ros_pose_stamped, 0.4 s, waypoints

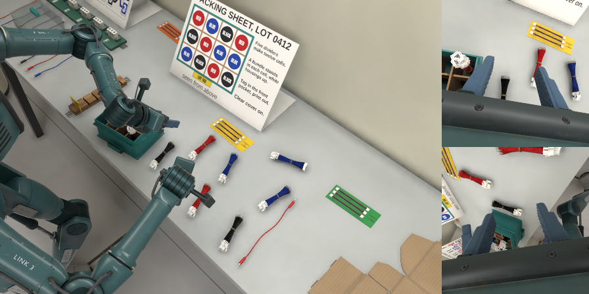R 496 -99 129, 7 59 -81, -52 -67 -53, 60. L 502 112 138, 57 40 -71, 62 -78 5, 60. Base. Camera 432 -788 1132, 16 60 -78, 97 -25 0
right_pose: {position: {x: 0.4956, y: -0.0989, z: 0.1292}, orientation: {x: -0.911, y: 0.270, z: 0.055, w: 0.306}}
right_gripper: {position: 0.0598}
left_pose: {position: {x: 0.5023, y: 0.1123, z: 0.1382}, orientation: {x: -0.871, y: -0.313, z: -0.364, w: 0.100}}
left_gripper: {position: 0.0598}
base: {forward: 0.0000, left: 0.0000, turn_left: 0.000}

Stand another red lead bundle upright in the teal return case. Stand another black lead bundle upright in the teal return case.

right_pose: {position: {x: 0.5417, y: -0.2132, z: 0.1131}, orientation: {x: -0.918, y: 0.200, z: -0.113, w: 0.324}}
left_pose: {position: {x: 0.5319, y: 0.0364, z: 0.0972}, orientation: {x: -0.848, y: -0.267, z: -0.439, w: 0.129}}
base: {forward: 0.0000, left: -0.0001, turn_left: 0.000}
